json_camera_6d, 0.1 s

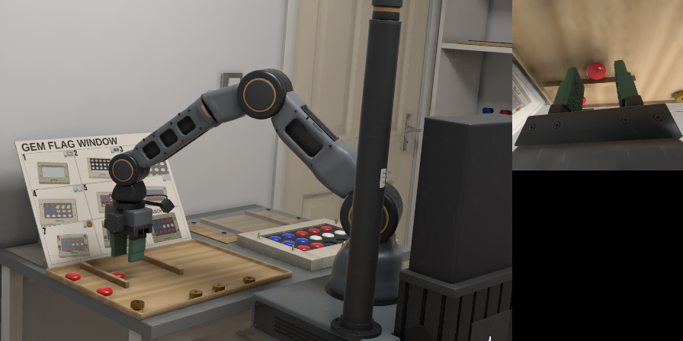R -279 178 1697, -6 98 18, 79 16 -60, 43. Base. Camera 561, 7 -98 -18
{"arm": {"position": [-0.279, 0.178, 1.697], "rotation": [0.616, -0.112, 0.780, 0.786, 0.157, -0.598], "gripper": 0.043}, "base": [0.000, 0.000, 0.000]}

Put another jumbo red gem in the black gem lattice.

{"arm": {"position": [-0.290, 0.191, 1.694], "rotation": [0.618, -0.104, 0.779, 0.783, 0.165, -0.599], "gripper": 0.043}, "base": [0.000, 0.000, 0.000]}
